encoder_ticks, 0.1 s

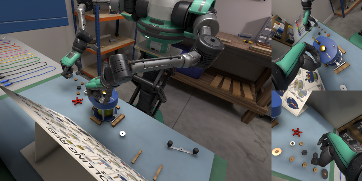R joints 89 65 -109 115 39 -52 73, 493 -235 92, 1 0 -100, 100 -1 1, 19, tips 17 24 106, 17 71 107, 7 43 74, -10 40 66, -21 39 59. L joints 79 24 -78 58 111 -73 -71, 562 53 147, -1 -1 -100, 14 99 -1, 17, tips 15 -31 124, 24 -63 125, 6 -63 125, -10 -40 64, -21 -39 58. Torso joints 292. Base. Camera 857 358 525, -70 -38 -60, -56 82 12
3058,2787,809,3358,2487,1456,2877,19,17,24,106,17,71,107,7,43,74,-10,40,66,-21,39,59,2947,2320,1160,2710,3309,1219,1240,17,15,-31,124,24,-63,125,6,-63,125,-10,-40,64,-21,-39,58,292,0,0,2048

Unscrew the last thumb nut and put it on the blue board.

3058,2788,809,3358,2487,1457,2877,18,17,24,107,17,70,108,7,43,74,-10,40,66,-21,39,60,2936,2428,1133,2909,3199,1407,1577,2,16,-42,121,23,-58,124,6,-58,123,-10,-40,61,-21,-39,56,292,0,0,2048
